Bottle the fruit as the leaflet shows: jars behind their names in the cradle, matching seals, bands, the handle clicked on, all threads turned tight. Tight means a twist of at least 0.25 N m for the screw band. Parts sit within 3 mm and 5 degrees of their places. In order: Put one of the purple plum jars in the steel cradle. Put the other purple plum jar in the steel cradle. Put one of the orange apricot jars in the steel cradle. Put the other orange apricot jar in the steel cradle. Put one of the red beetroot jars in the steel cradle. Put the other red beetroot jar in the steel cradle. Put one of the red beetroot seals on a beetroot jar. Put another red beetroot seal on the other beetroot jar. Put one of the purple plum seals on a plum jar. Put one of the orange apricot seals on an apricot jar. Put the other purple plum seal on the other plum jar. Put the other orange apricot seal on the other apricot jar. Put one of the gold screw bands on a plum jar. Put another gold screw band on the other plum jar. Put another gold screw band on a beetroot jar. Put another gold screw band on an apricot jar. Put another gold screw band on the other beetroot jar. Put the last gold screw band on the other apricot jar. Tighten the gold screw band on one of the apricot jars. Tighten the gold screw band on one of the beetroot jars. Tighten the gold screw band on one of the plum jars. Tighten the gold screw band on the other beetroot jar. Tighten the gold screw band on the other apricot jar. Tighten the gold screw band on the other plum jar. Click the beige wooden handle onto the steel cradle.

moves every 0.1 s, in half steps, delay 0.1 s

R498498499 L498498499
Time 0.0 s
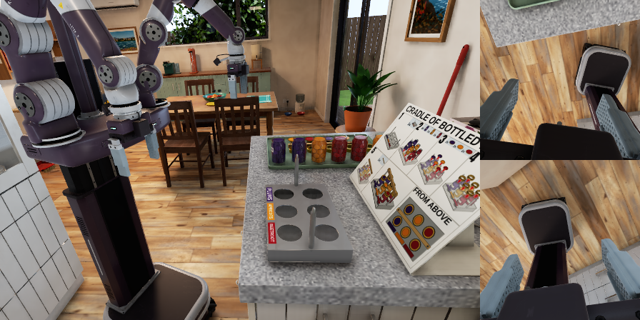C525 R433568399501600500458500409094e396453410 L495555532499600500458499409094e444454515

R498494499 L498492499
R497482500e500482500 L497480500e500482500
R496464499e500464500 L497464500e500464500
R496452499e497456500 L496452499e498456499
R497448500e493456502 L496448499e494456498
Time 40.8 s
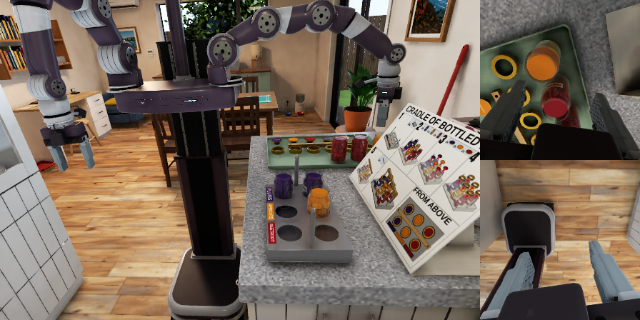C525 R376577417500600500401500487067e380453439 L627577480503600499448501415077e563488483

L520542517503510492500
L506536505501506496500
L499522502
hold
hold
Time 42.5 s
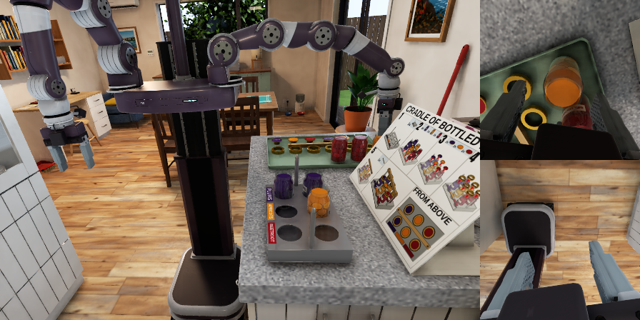C525 R376577417500600500401500487067e380453439 L632587484507600500442504418077e566500485

L492544501
L496542502
L497530500
L497514500498500499472
L497504500498502499500
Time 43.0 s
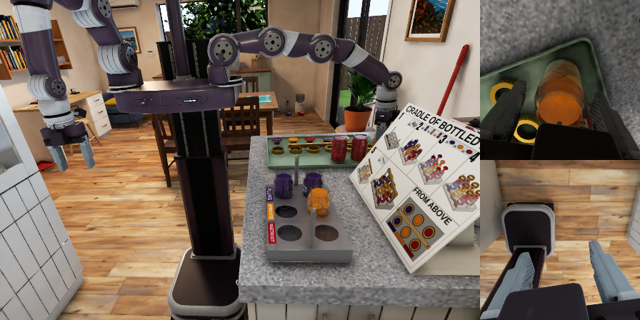C525 R376577417500600500401500487067e380453439 L631598484506600500442503418077e566510485

L497500500501502498500
L499498502501502498500
hold
hold
L499498502500500500490
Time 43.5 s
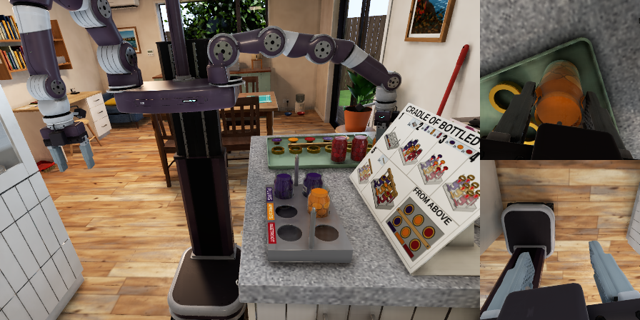C525 R376577417500600500401500487067e380453439 L631599484506600500441504419057e566510485

hold
hold
L499490502
L499476502
L499448502501498498500
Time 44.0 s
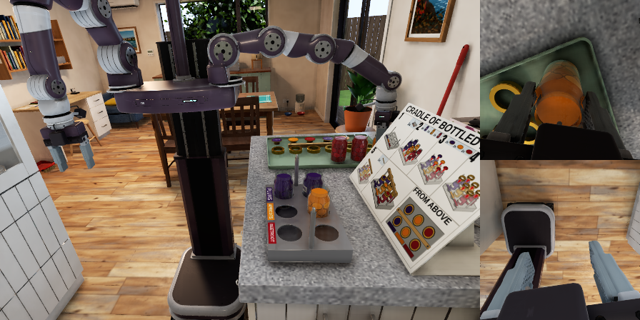C525 R376577417500600500401500487067e380453439 L631598484506600500441504419057e566510485

L496424502501496498500
L494400501500494497500
L497388500500492497500
L497384500499492494500
L495390496499492492500
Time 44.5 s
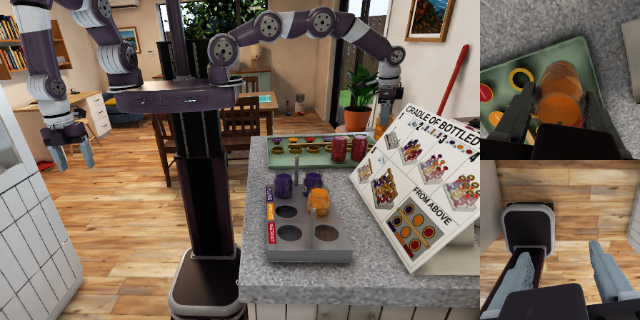C525 R376577417500600500401500487067e380453439 L631575484509600501446505416057e564491485

L478412483500490497500
L453442465499490504500
L433470445500492507500
L419486432500492510500
L412494427500492507500
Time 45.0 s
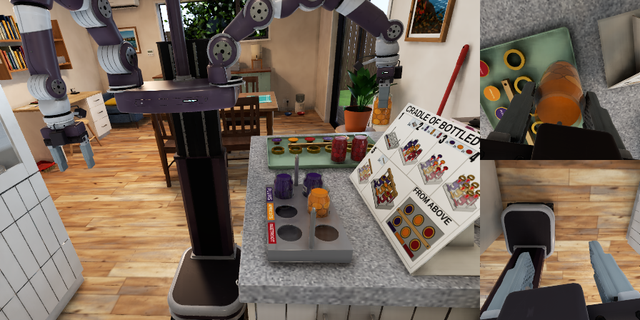C525 R376577417500600500401500487067e380453439 L621559475509600501453505412057e556470481

L412496430499492502500
L412496430499490502500
L411494429499490502500
L412496430499492502500
L414496431499492502500
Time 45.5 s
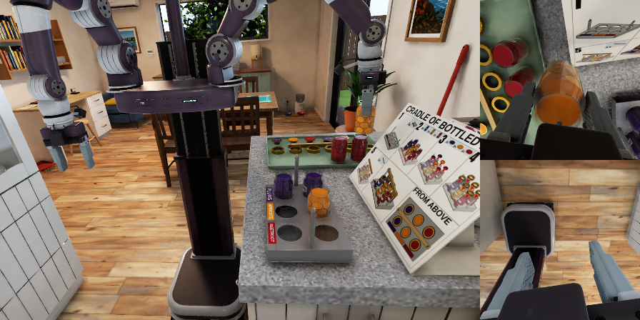C525 R376577417500600500401500487067e380453439 L597559455508600502461505408057e543458471

L414496428499492502500
L412496430499492502500
L412496430499492502500
L412496430499490502500
L412496430499490502500
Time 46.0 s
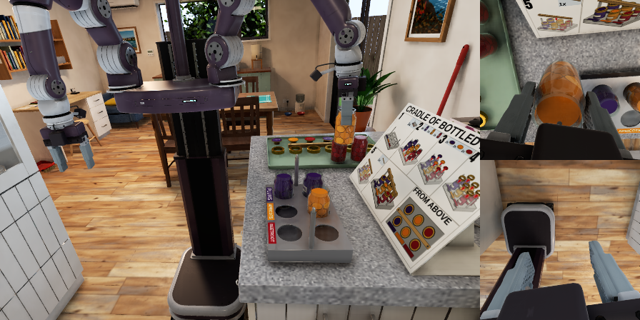C525 R376577417500600500401500487067e380453439 L574559436507600502468505405057e531451461

L412496430499492502500
L414496431499492502500
L412496430499492502500
L414498431499492502500
L412496430499490502500
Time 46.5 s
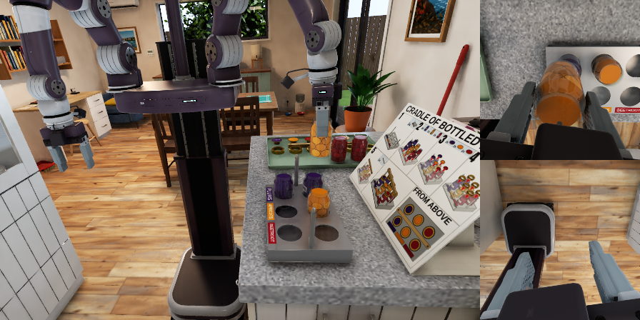C525 R376577417500600500401500487067e381453439 L551559417507600503476505403057e519449451

L414496428499490502500
L415498430499492502500
L424506438497492500500
L439518452497492500500
L461540471499492502500
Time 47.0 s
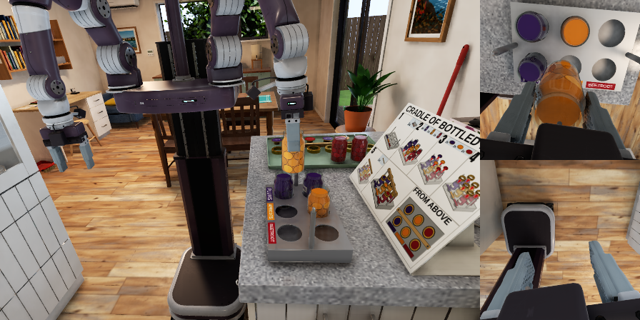C525 R376577417500600500401500487067e381453439 L531560400507600504484505401057e508451440

L484560491499490502500
L498570499499490502500
L500570503499492502500
L499556502498494499500
L499538502498494499500
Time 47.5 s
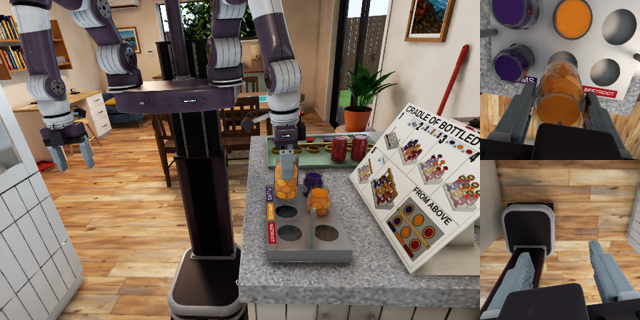C525 R376577417500600500401500487067e380453439 L526578396505600504492504400057e508462431

L498518503
hold
hold
hold
hold
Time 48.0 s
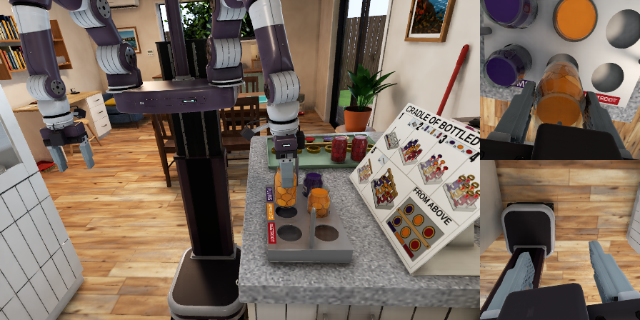C525 R376577417500600500401500487067e380453439 L526582396506600503494504400057e509466429

hold
L499506502
L502516501
L502524501
L500528500
L499530502
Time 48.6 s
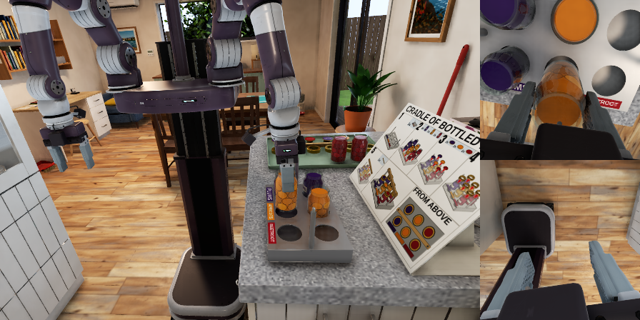C525 R376577417500600500401500487067e380453439 L527586395505600503494504400057e510469427

L499532502
L498536503
L499536504
L500526503
L499512502
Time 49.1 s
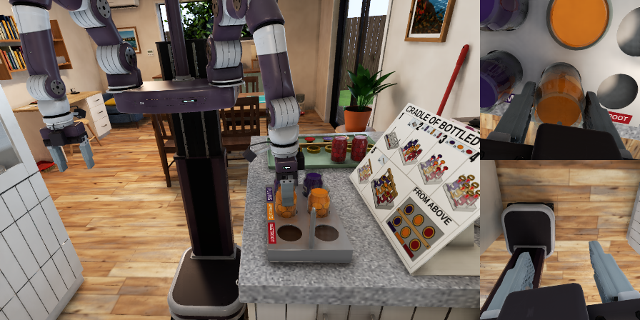C525 R376577417500600500401500487067e380453439 L527597395505600504495504400057e511478424

hold
L498500503
hold
hold
L499502502500502500510
